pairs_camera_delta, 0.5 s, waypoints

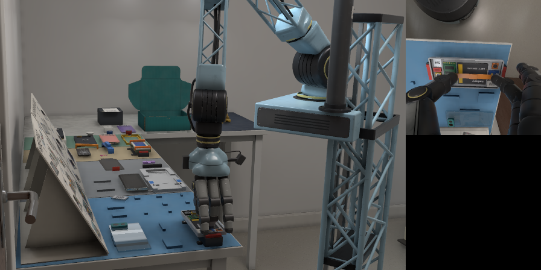R 6 199 1355, -4 98 20, 29 20 -94, 69, tips 0 -45 176, 30 95 176, 0 48 178, -30 94 176. Base. Camera 1336, 3 -98 -21

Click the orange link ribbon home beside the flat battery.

position x=+0 y=+6 z=+1 grip=-14 thumb thumb_x=+0 thumb_y=+8 thumb_z=-1 index index_x=+0 index_y=+0 index_z=+0 middle middle_x=+0 middle_y=-13 middle_z=-2 ring ring_x=+0 ring_y=+0 ring_z=+0
